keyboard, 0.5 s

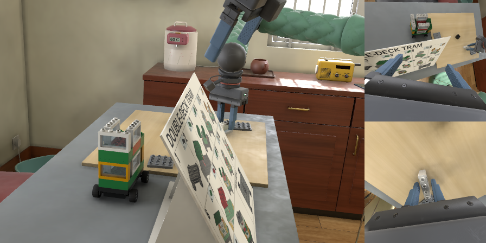R 156 400 1264, 0 100 1, -79 0 61, 29. L 87 91 750, -32 87 38, 54 -16 83, 110. Base. Camera 440, 2 30 95, 100 -5 0

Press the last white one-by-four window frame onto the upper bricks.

R> d1 x29
